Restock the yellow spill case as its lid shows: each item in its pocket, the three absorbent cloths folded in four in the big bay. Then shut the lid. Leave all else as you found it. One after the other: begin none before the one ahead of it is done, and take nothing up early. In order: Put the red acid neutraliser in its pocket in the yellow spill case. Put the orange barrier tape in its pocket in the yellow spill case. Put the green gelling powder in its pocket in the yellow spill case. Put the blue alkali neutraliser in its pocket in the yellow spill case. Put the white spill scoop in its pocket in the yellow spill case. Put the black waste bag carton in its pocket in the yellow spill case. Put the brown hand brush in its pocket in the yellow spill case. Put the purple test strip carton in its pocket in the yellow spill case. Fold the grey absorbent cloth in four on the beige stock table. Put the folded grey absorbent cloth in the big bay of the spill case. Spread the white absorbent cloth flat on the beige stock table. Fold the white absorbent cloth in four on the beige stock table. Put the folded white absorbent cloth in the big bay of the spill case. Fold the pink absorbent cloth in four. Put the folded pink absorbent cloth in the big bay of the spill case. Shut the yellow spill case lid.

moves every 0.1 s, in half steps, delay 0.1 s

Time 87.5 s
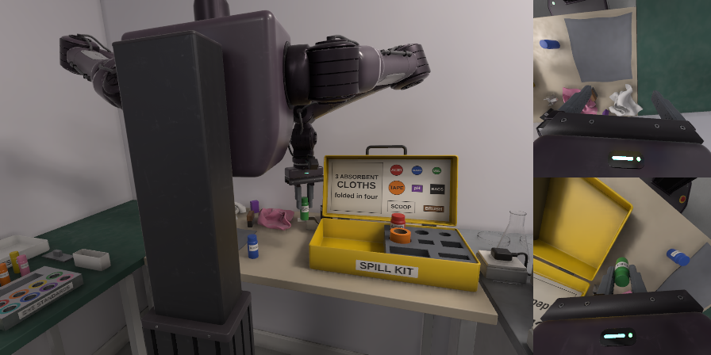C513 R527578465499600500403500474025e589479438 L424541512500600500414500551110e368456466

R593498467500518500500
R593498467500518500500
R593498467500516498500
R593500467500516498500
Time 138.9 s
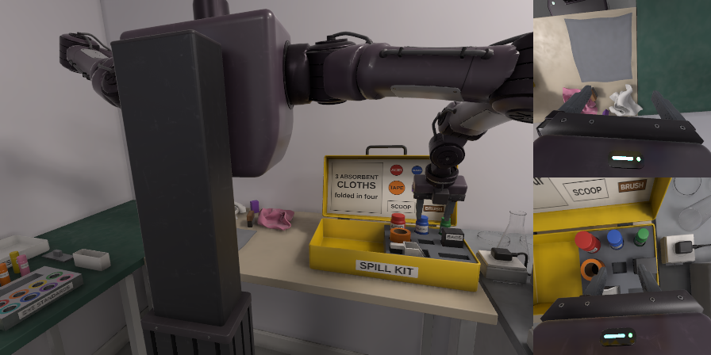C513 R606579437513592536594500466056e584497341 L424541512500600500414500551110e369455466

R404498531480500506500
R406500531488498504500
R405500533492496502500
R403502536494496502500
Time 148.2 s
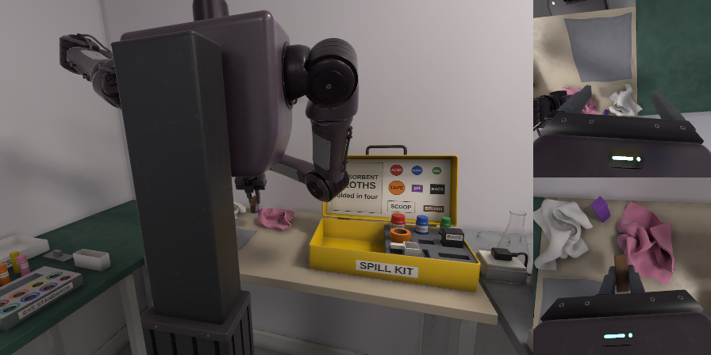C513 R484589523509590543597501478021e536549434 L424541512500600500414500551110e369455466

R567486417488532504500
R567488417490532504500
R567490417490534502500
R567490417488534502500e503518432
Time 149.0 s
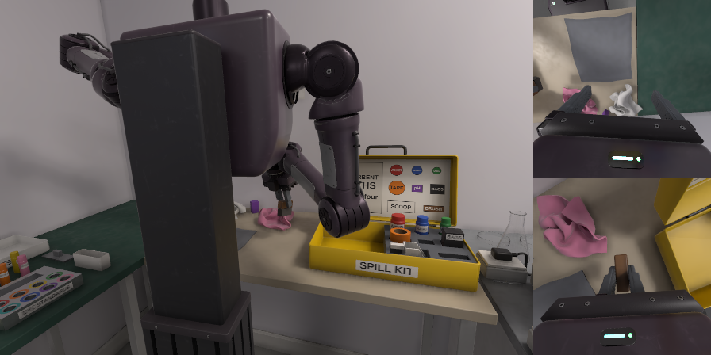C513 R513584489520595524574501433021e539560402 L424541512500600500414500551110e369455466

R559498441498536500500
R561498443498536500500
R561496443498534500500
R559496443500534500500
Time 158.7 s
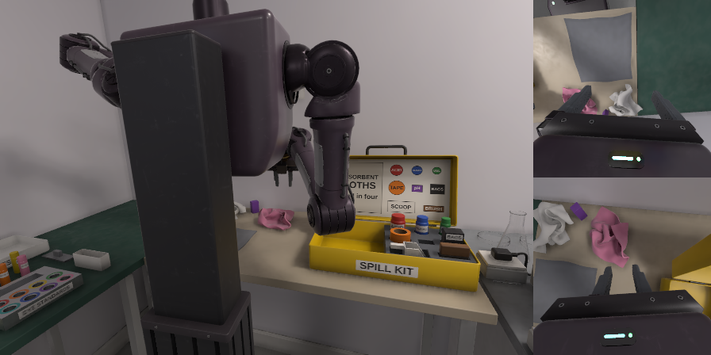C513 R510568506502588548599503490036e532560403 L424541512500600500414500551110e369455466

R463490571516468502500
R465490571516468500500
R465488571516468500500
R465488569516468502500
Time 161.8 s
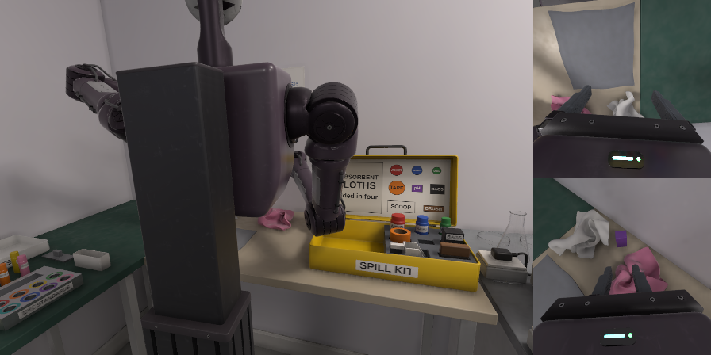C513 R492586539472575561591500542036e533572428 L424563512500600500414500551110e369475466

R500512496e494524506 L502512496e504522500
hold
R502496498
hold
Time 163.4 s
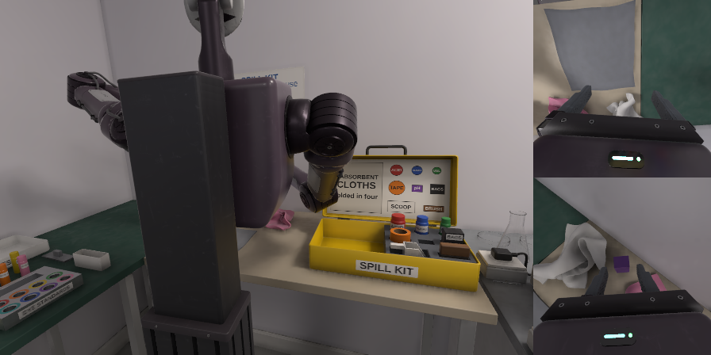C513 R481596562472574561591500542052e533561448 L424566512500600500414500551110e369480466

hold
R498504500
R496512506
R494516510
R494518510500498500500
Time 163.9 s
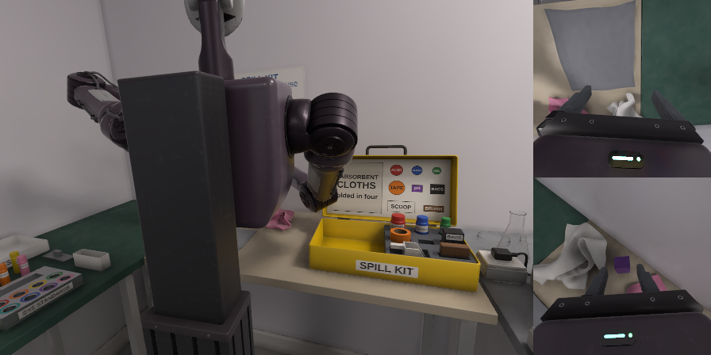C513 R481597563472574561591500542052e533561449 L424566512500600500414500551110e369480466

R494520510e494476520
R496520512e494474522
R496520512e490474520
R494518510e486474518
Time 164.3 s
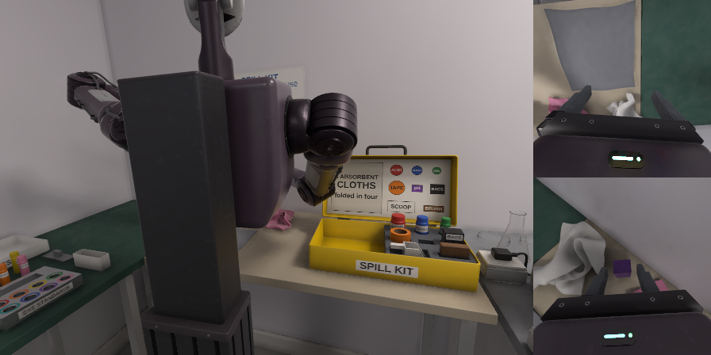C513 R479602567471574560590500543052e531557452 L424566512500600500414500551110e369480466

R496512506e488476516
R498508502
R502504500
hold
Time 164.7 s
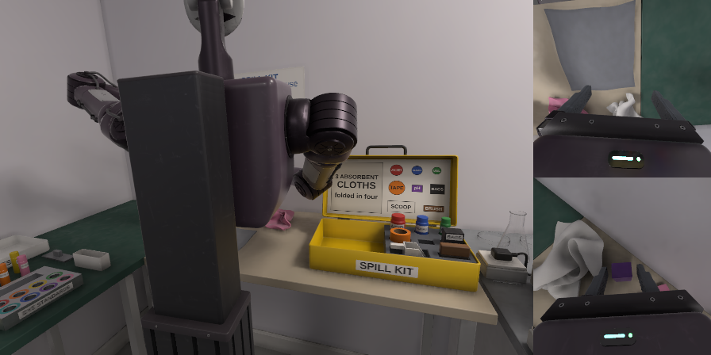C513 R478606569471574560590500543052e530553455 L424566512500600500414500551110e369480466

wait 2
L500498498
R500498496500500500492
hold
R502496496
hold
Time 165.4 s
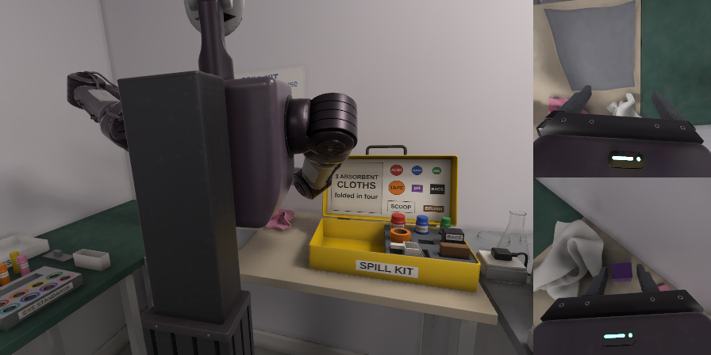C513 R478606569471574560590500543051e529553455 L424566512500600500414500551110e369480466

R502498496500500500492
hold
R500496496500500500492
hold
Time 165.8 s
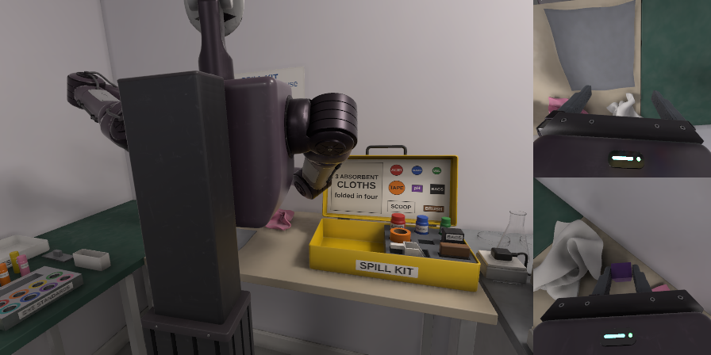C513 R478606569471574560590500543036e530553455 L424566512500600500414500551110e369480466

hold
R502498496502500500492
hold
hold
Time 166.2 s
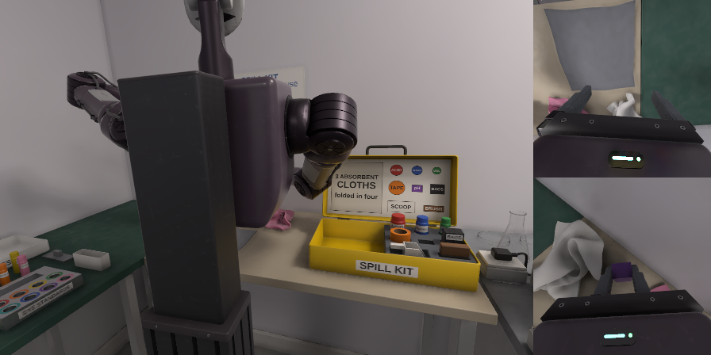C513 R478606569471574560590500543032e530553455 L424566512500600500414500551110e369480466

hold
R502494498 L502494496
R502482498e494476506 L502484496e504484504
R502466496e494458506 L502468498e504468504
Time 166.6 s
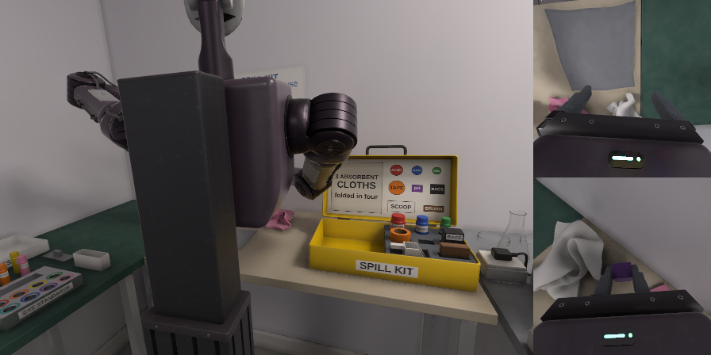C513 R478606569471574561590500543032e530553455 L424565512500600500414500551110e369480466

R502452496e496448506 L500454498e504456504
R502446494e496450506 L500446496e504454502
R502446496e496450504 L502446496e504454502
R502452496e494450506 L502452496e504456504
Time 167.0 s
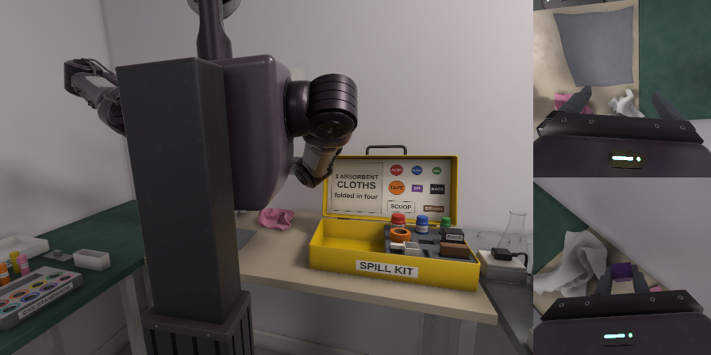C513 R478595569471574561590500543032e530544455 L424555512500600500414500551110e368471465

R502456496e494450506 L502456498e504456504
R502456496e494452504 L502458498e504456504
R502456496e492452504 L500458496e504456504
R500462496e492450504 L500462496e504458506
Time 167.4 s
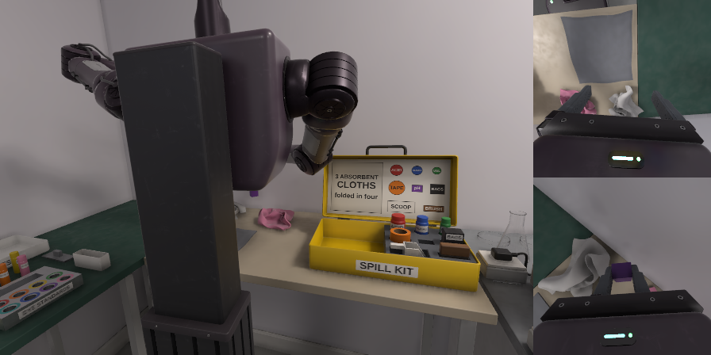C513 R478585569471574561590500543032e530535455 L424545512500600500414500551110e368462465

R502474496e490458504 L502474496e504466506
R502488496
hold
hold
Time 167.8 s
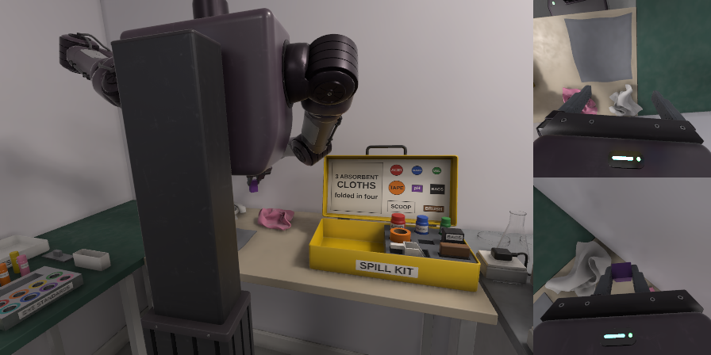C513 R478581569471574561590500543032e530528455 L424541512500600500414500551110e369455466

hold
hold
hold
Re504480514
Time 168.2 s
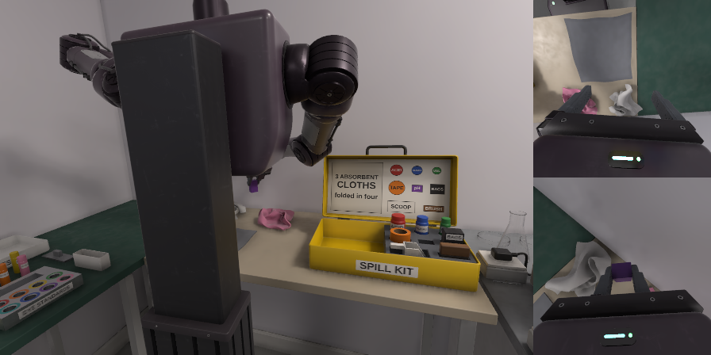C513 R478581569471574561590500543032e530528455 L424541512500600500414500551110e369455466

Re512466524
Re510466522
Re504466520
Re502464520
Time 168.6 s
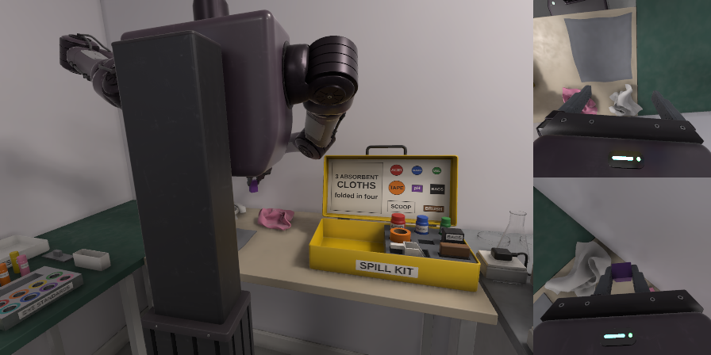C513 R478581569471574561590500543032e533524457 L424541512500600500414500551110e369455466

Re500466518
Re496468518
Re494468516
Re494470514
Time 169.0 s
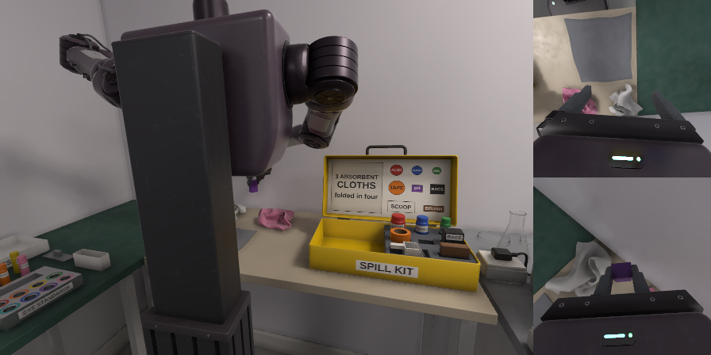C513 R478581569471574561590500543032e535517461 L424541512500600500414500551110e368455466

Re492468514
Re492468512
R500496496500498500500e488470510
R506496482498502500500e508478506
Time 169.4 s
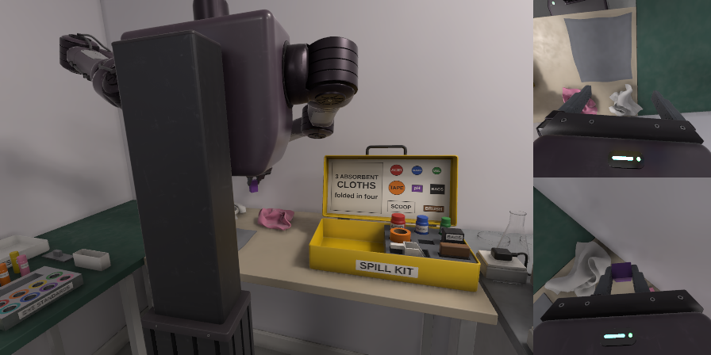C513 R478581569471574561590500543032e536510463 L424541512500600500414500551110e368455466

R517494458496508500500
R529496434492512498500
R537494413490516498500
R541494403490518498500
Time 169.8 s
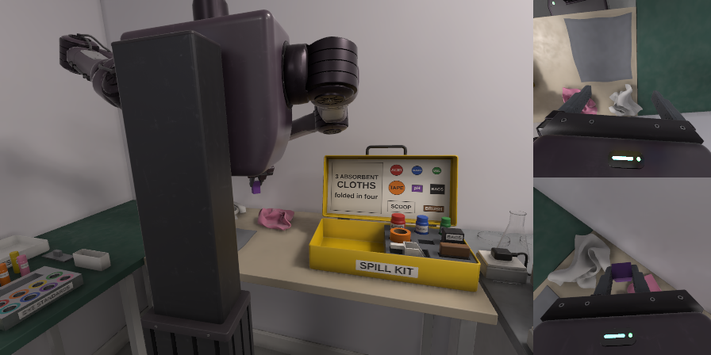C513 R482581559476577559593501537032e546508463 L424541512500600500414500551110e368455466

R540494401490518498500
R538494401488518498500
R538496401488520498500
R540496401488520496500
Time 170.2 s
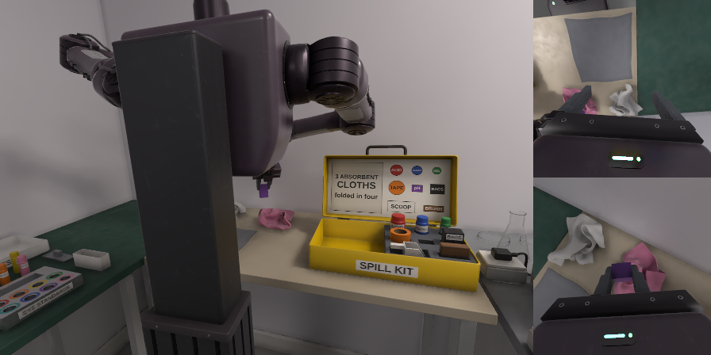C513 R491579537485582556597502523032e563509456 L424541512500600500414500551110e368455466

R540496401488518496500
R542494401490520498500
R542494401490520498500e528492482
R547494405488518496500
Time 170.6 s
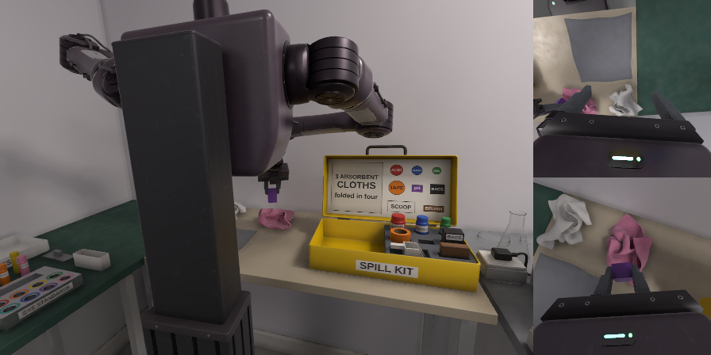C513 R501579516494586551600502508032e572511450 L424541512500600500414500551110e368455466

R555496411488518496500
R565498415490518500500e545484465
R573496423490516500500
R577496427490514500500
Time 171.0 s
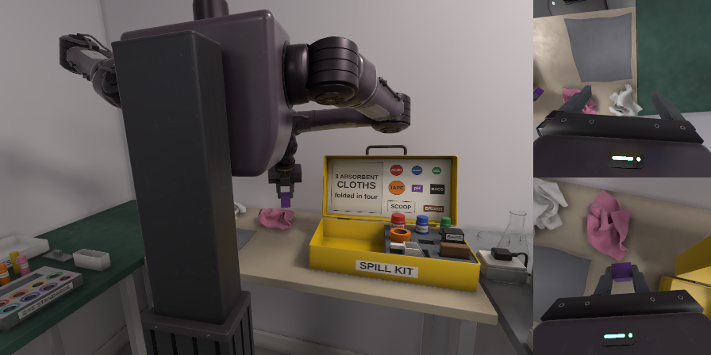C513 R513578497502589545600501494032e581508444 L424541512500600500414500551110e368455466

R577496427490514502500
R577496427490514502500
R577496429492514500500
R577496427492514500500
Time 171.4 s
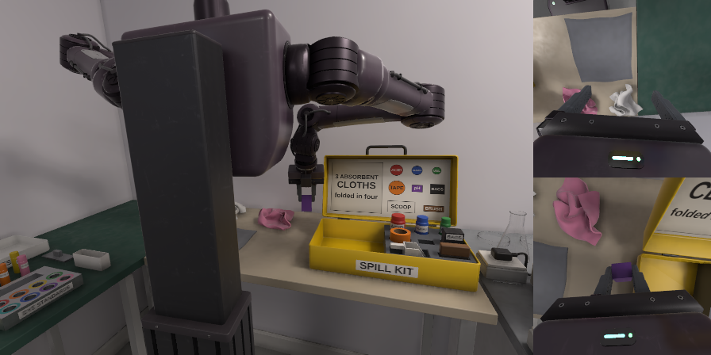C513 R531577481505592538599501484032e593504429 L424541512500600500414500551110e368455466

R577496427492514500500
R579496431492514500500
R579496435492512500500
R583496439498510500500
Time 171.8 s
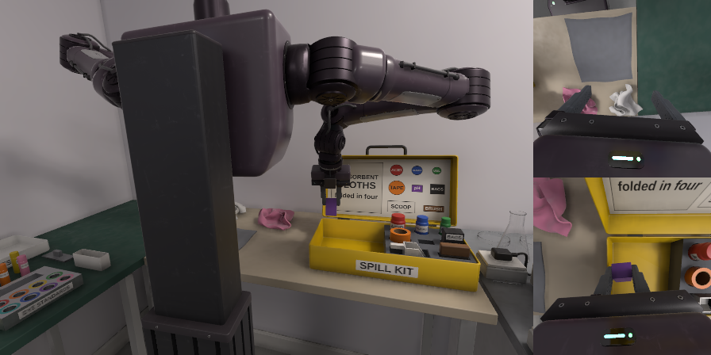C513 R548576466509595532596500473032e603499408 L424541512500600500414500551110e368455466

R587496447506506498500
R589496453510504496500
R591494457512504496500
R593494459512504498500e458440377
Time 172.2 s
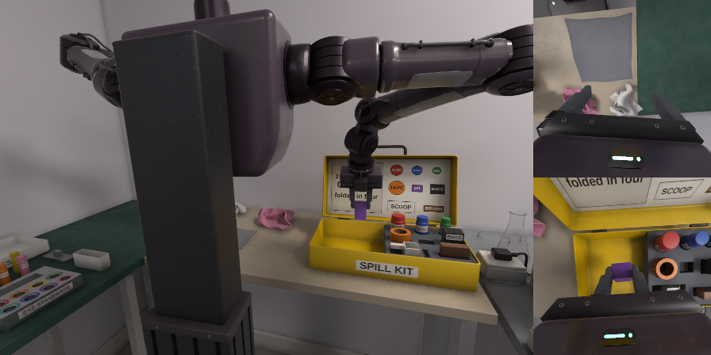C513 R568575454512593535595500468032e604488377 L424541512500600500414500551110e369455466

R593494459512502496500e450446395
R589496461514502496500e449454415
R587500461518502494500e449460431
R583502465524502492500e453466445
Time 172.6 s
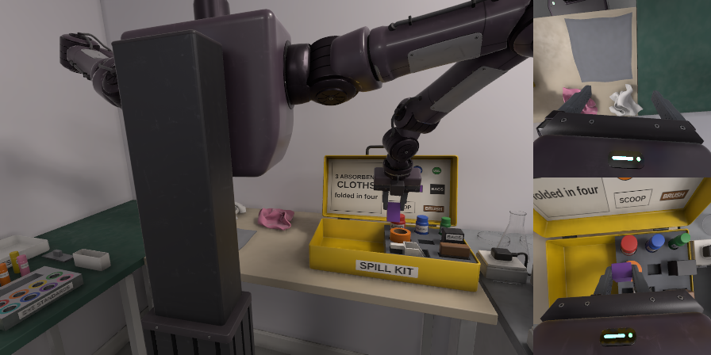C513 R588575446515589544594501466032e593475353 L424541512500600500414500551110e369455466

R578506467530500490500e461476461
R564516473528500488500e482492482
R546532479520500490500e504512502
R526544490512500494500
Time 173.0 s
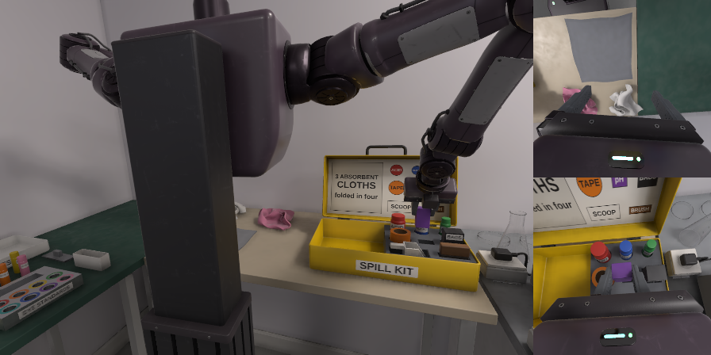C513 R604578439522577560594500466032e585470344 L424541512500600500414500551110e369455466

R510548496506500498500
R500536498
hold
R496500498
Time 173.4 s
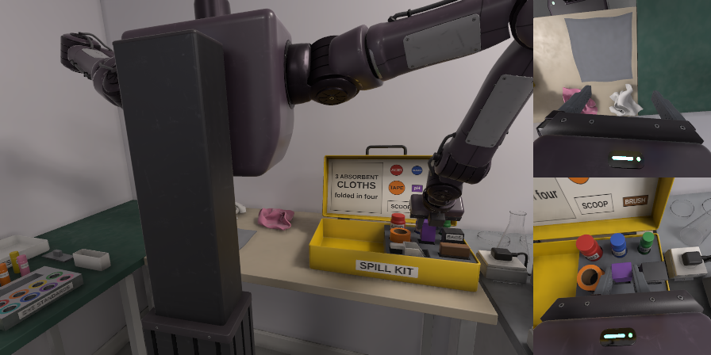C513 R607587439523574563594500466032e590474348 L425541512500600500414500551110e369455466

hold
hold
hold
hold
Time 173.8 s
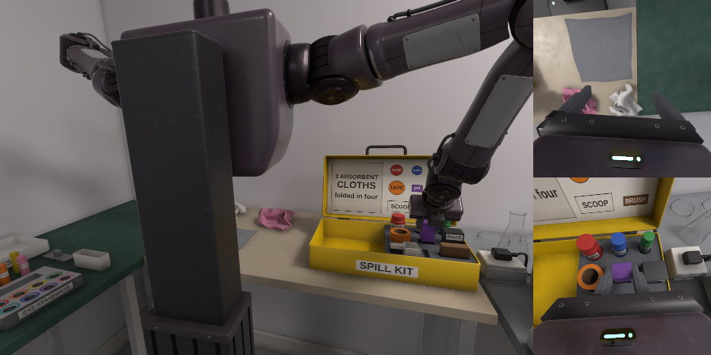C513 R607587438523574563594500466032e590475348 L424541512500600500414500551110e369455466

R498498502
hold
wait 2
R496500498
R496504498
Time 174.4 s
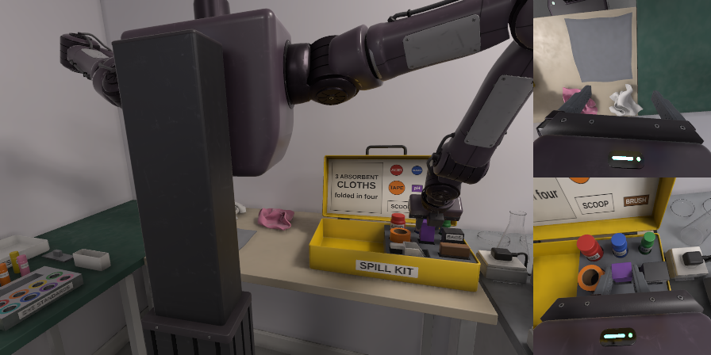C513 R607587439523574563594500466032e590475349 L424541512500600500414500551110e369455466

R496506498
R498508498
R498510498
R498510498
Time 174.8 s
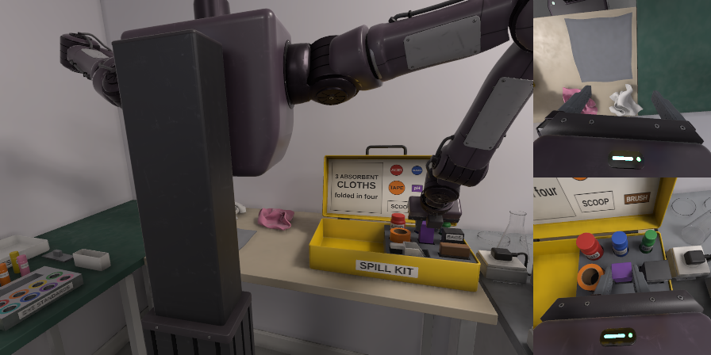C513 R606588439523574563594500466032e591475350 L424541512500600500414500551110e369455466

R498510498
R498510498
R498510498
R498508500
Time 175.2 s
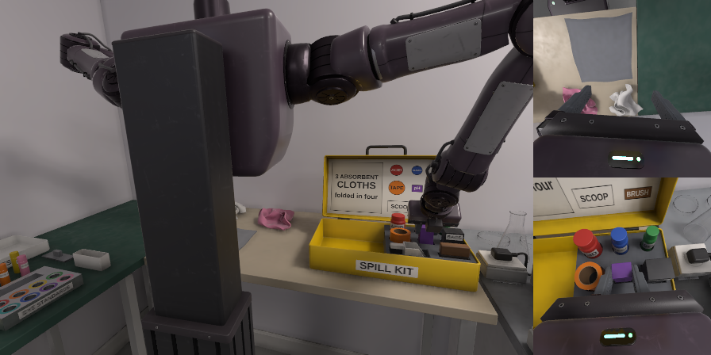C513 R606591439523575563594500466032e593477352 L424541512500600500414500551110e369455466

R498508500
R498510498
R500510498
R500508498
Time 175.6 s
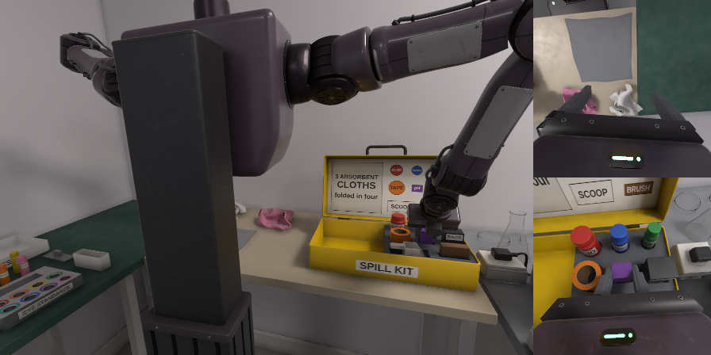C513 R606593439523575563594500466032e594478354 L424541512500600500414500551110e369455466

R498498498
hold
hold
hold
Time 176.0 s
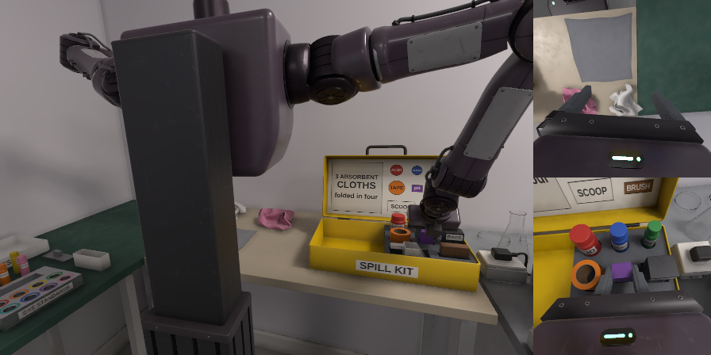C513 R606594439523575563594500466032e594478354 L424541512500600500414500551110e369455466

hold
hold
R498498498500500500510
R498498498500500500509
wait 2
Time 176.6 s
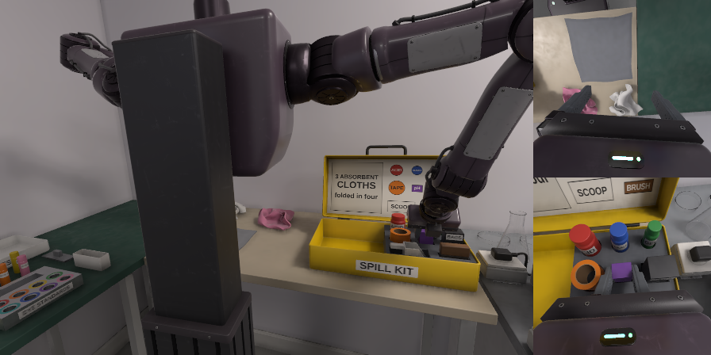C513 R606594439523575563594500466034e594478354 L424541512500600500414500551110e369455466

hold
hold
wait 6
R498474494
R496448492
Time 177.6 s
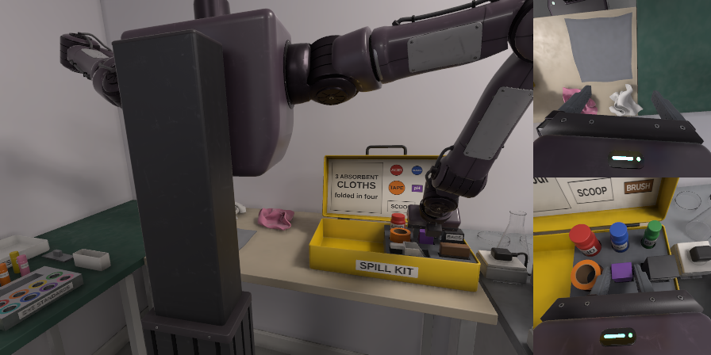C513 R606593439523575563594500466041e594478354 L424541512500600500414500551110e369455466

R488438492498504502500
R480440494494510504500
R478456496490518508500
R478476500488526512500
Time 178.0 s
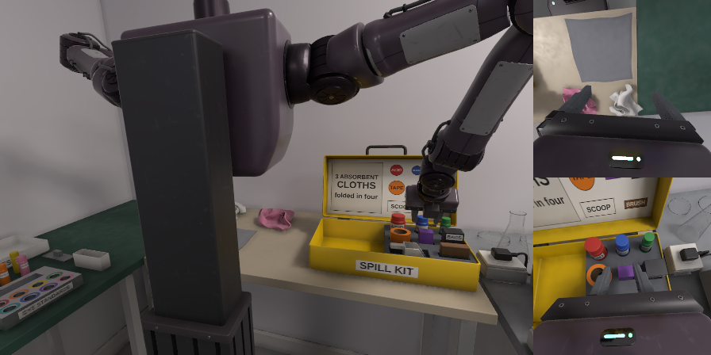C513 R603580437525577559592501461041e587471346 L424541512500600500414500551110e369455466

R478486500486528512500e502510500
R474488500484528512500
R472488500484528512500
R470488498484526512500
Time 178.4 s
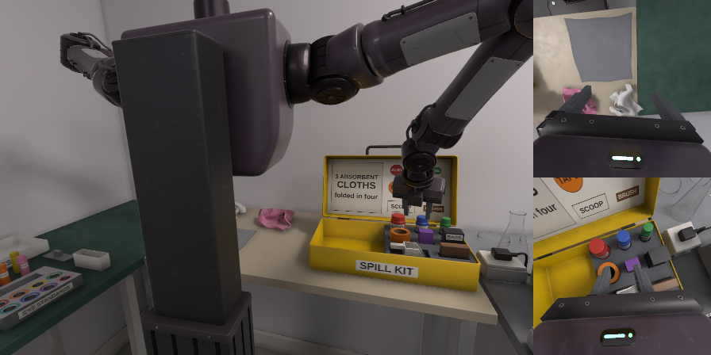C513 R598577438528585544581504442041e587471345 L424541512500600500414500551110e369455466

R470488498484526512500
R472488498484528512500
R474488500486526510500
R476490500488522508500
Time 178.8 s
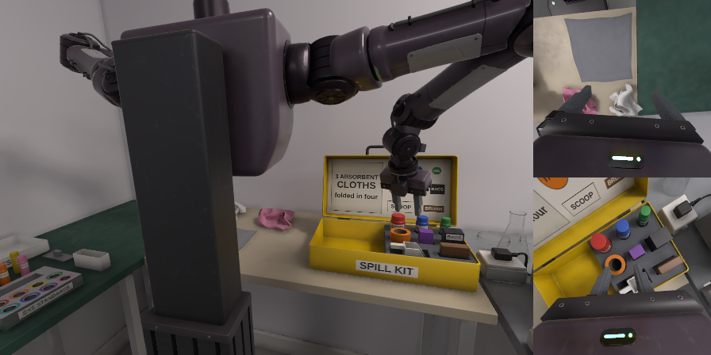C513 R592574438527592528567503426041e593476352 L424541512500600500414500551110e369455466

R478492498490518508500
R484494496492514506500
R492496498494508504500
R496500498
